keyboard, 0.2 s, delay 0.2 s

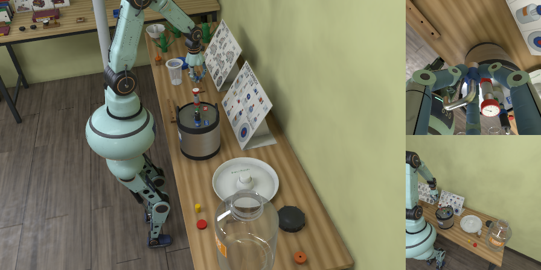R -98 1129 1665, 1 100 1, 59 1 -81, 16, tips 0 -17 146, 13 7 146, -15 8 146. Base. Camera 1460, -4 67 74, 100 6 0

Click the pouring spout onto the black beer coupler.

> r8 s54 e1 x15
